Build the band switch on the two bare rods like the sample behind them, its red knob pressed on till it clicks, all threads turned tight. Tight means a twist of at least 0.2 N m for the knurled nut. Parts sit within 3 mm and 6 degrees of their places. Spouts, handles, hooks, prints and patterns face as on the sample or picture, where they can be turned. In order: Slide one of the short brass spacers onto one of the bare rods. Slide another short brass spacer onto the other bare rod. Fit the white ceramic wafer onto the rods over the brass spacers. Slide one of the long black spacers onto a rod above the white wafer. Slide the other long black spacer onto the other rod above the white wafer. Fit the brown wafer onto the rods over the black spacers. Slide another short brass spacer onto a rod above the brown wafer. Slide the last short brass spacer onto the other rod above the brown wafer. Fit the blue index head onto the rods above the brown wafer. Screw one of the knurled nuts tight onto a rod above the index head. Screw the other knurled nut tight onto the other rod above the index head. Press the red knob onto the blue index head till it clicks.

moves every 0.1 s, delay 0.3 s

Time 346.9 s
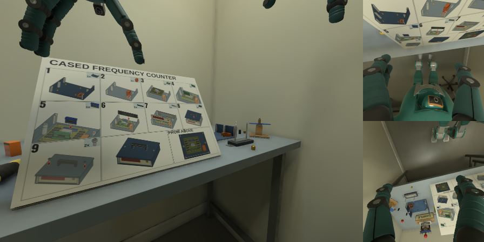C506 R553456303501600500404501472126t500425646i512574647m488574647e613420264 L463473304501600500596499528126t500575645i512426647m488426647e401429263

hold
R500497500e499495496 L500497500
R500490499501500500500e497483488 L501489499501500500500e500501504
R500481498e495470481 L501480498e501498505
R500474497501500500500e492462477 L500474498501500500500e503491503
R501472498501500500500e490461477 L500471499501500501500e505486500
R501475499e491464480 L500475499e505484498
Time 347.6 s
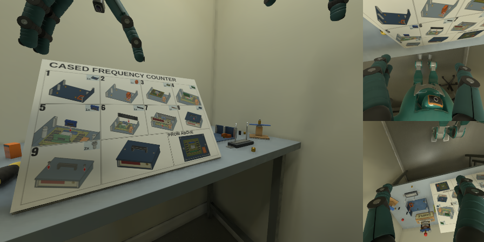C506 R554455302501600501404501472126t500425646i512574647m488574647e612417259 L464472303501600501596499528126t500575645i512426647m488426647e402433264

R500479499e492466483 L501479499e504483495
R500480499501500501500e491466483 L500480500e504482494
R500480499e490465482 L500480500501500500500e505483493
R500481500e489466485 L500481500e506483491
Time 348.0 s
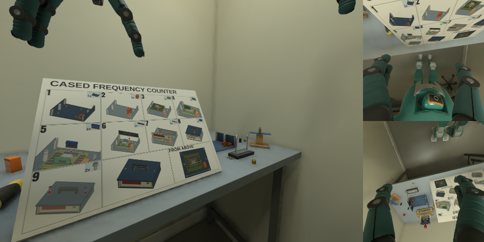C506 R554455300501600502404501472126t500425646i512574647m488574647e608411249 L464471301500600502596500528126t500575645i512426647m488426647e404437261

R500483502499500500500e491470492 L500484500499500500500e508484490
R499489504e493475499 L499492502498500500500e509488489
R499499505498500499500e494485504 L499501504498500499500e507497493
R499504505e496495505 L499506504498500499500e502504499
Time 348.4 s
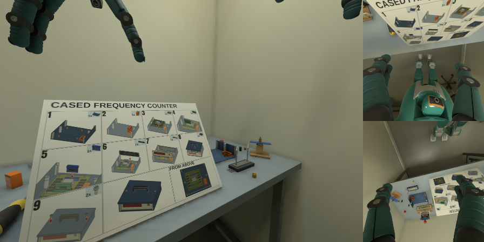C506 R555459298500600502404501472126t500425646i512574647m488574647e604410242 L465475299500600503596500528126t500575645i512426647m488426647e407442257

hold
hold
hold
Rt500501500i500499500m500499500 L500497498501499500500t500499500i500501500m500501500
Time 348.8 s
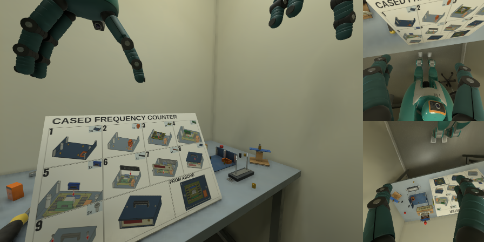C506 R554465300501600499404501471126t500425646i512574647m488574647e602411243 L464483301501600499596499528126t500575645i512426647m488426647e409448255

Rt500509500i500491500m500491500 L495499498501493500500t500491500i500509500m500509500e495494494
Rt500512500i500488500m500488500 L489500497500486500500t500488500i500512500m500512500e491487488
Rt500511500i500489500m500489500 L483500495500475500500t500489500i500511500m500511500e488480482
Rt500508499i500490499m500490499 L480501493500465500500t500491500i500511500m500511500e486484481
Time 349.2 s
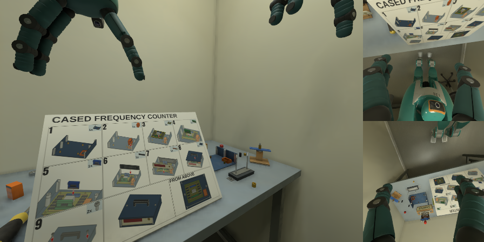C506 R554464300501600500404501471126t500427646i512571647m488571647e602411243 L463482300501600500595499532126t500573646i512428647m488428647e408446254

Rt500507500i500489500m500489500 L480500493501459500500t500493500i500511500m500511500e485490483
Rt500506500i500489500m500489500 L480501494501456500500t500494500i500511500m500511500e486493485
Rt500506500i500495500m500495500 L481502495500454500500t500494500i500504500m500504500
Rt500507500i500496500m500496500 L482500495500454500500t500494500i500504500m500504500
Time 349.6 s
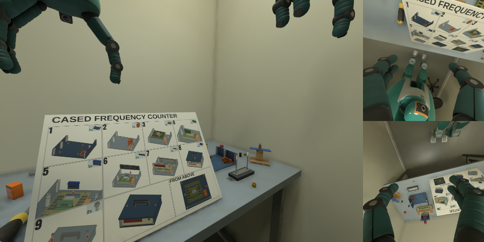C506 R554464300501600500404501471099t500440646i512556647m488556647e602411243 L456482298501600501569499572099t500560646i512443647m488443647e402440247

Ri500501500m500501500 L483500494500455500500t500493500i500503500m500503500
R500500499t500508501i500490500m500490500 L484501494500455500500t500493501i500510500m500510500
Rt500499500i500498500m500498500 L484501495501455500500t500501500i500502500m500502500
Rt500501500i500498500m500498500 L483501496500455500500t500499500e493493486
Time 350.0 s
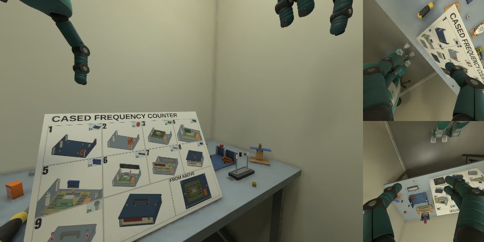C506 R554464300501600500404501471086t500448646i512550647m488550647e602411243 L447483296500600501507499600086t500553646i512450647m488450647e397437241

Rt500521498i500485499m500485499 L483501495500455500500t500484498i500511499m500511499
Rt500502500i500501500m500501500 L483501495500455500500t500498499i500499500m500499500
L482502494500455500500
Rt500490500 L481501494500455500500
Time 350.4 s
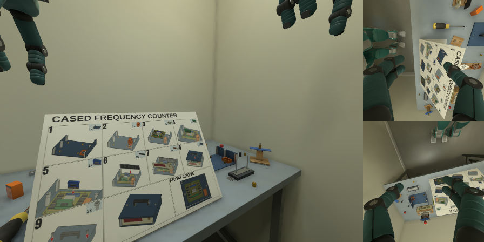C506 R554464300501600500404501471075t500453646i512545647m488545647e602411242 L440484294500600501443499582077t500548646i512454647m488454647e394435235

L480501494500457500500
L480502494500462500500
L483502495500471500500e495496488
L487501497500481500500
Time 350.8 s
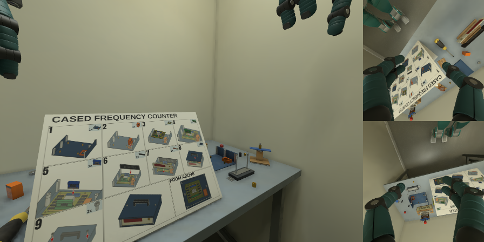C506 R554464300501600500404501471078t500452646i512547647m488547647e602411243 L432484291500600501404500529079t500548645i512453647m488453647e390434229

L493500498500491500500
L498499499500497500500
hold
hold
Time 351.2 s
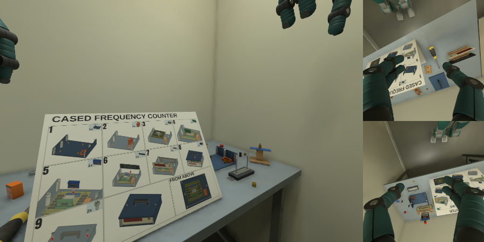C506 R554464300501600500404501471079t500451646i512547647m488547647e602411243 L426485290500600501400500498079t500549645i512453647m488453647e388433225

hold
R501499500
R504499501500500501500
R508498502501501502500
R512497504502501503500
R516496504503500504500e515507494
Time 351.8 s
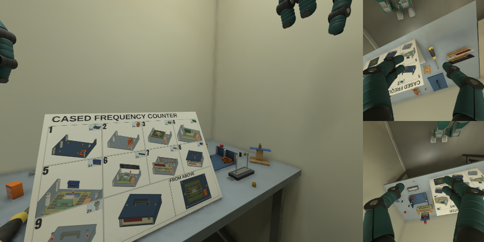C506 R555464300501600500404501471079t500451646i512547647m488547647e603411243 L426485290500600501400500497079t500549645i512453647m488453647e388433225

R519496505504500504500
R522497506504500505500
R524500507503500506500
R524502507503499506500e525520497
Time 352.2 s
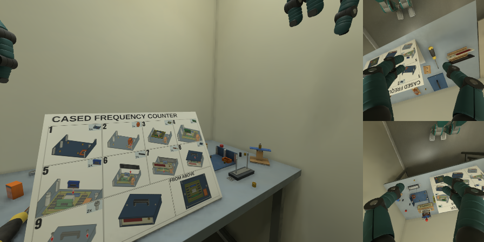C506 R560462301496600504404497472079t500451646i512547647m488547647e610415240 L426485290500600501400500497079t500549645i512453647m488453647e388433225

R523505508504498507500e525522498
R521508510504498508500
R517512511503496508500
R513517512502494507500
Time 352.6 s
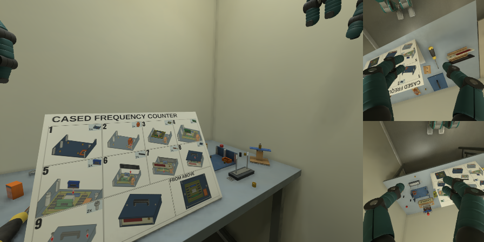C506 R570463304486599509405489471079t500451646i512547647m488547647e621424239 L426485290500600501400500497079t500549645i512453647m488453647e388433225

R506519514502493506500e518534515
R498520515503491506500e513534520
R490522515503489506500e508534525
R482522516502487505500e503534531
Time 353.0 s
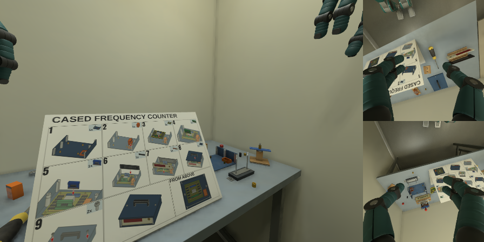C506 R577469309474596512409479464079t500451646i512547647m488547647e631439244 L426485290500600501400500497079t500549645i512453647m488453647e388433225

R475521516503485503500e497533536
R466519515503484502500e490527539
R462516512502487501500e485521537
R463514508497494499500e480514537
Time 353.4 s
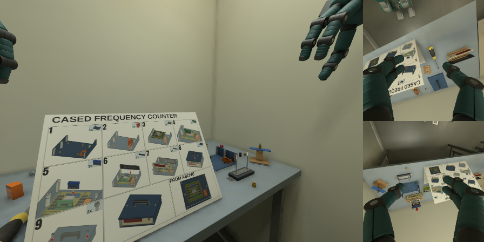C506 R571478316464593509419474447079t500451646i512547647m488547647e633454258 L426485290500600501400500497079t500549645i512453647m488453647e388433225

R465512505493501497500e477507534
R467508504492505495500e474502532
R469506502493506493500e473499529
R470506500493506491500e471495527 L500502500
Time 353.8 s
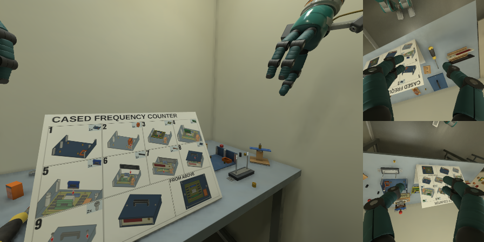C506 R555485321463593502428473436079t500451646i512547647m488547647e625461274 L426485290500600500400500497079t500549645i512453647m488453647e388433225

R471502499496506490500e470491524
R473500498498506490500e471489520
R476500498499506490500e472488517
R479498498500505491500e474487513
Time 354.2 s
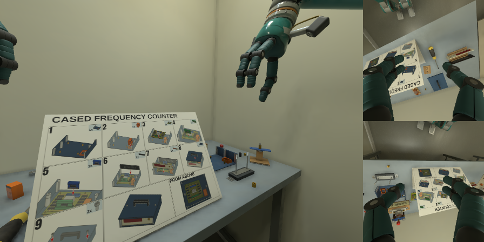C506 R542488322474596495420476446079t500451646i512547647m488547647e612459286 L426485290500600501400500497079t500549645i512453647m488453647e388433225

R482497498501505491500e476487510
R485497498502504492500e479487508
R488498498502503493500e483489506
R491498499502503494500e486492504
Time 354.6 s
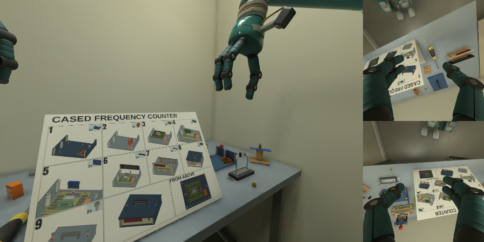C506 R532487321488599496413488453079t500451646i512547647m488547647e600453292 L426485290500600501400500497079t500549645i512453647m488453647e389433225

R493496499502503496500e489492502
R496498499501502498500
hold
hold
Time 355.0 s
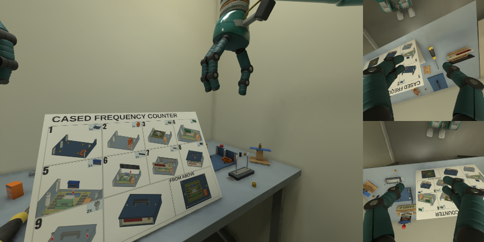C506 R527486320498600499409498457079t500451646i512547647m488547647e594449294 L426485290500600501400500497079t500549645i512453647m488453647e389433224

hold
hold
B503500499
B513498495
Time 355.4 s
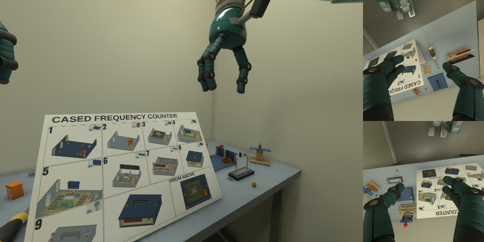C506 R527486320500600500409500459079t500451646i512547647m488547647e593449294 L426485290500600501400500497079t500549645i512453647m488453647e388433225

B527496489
B540495483
R499503506 B551494479
R499501503500500499500 B557492476
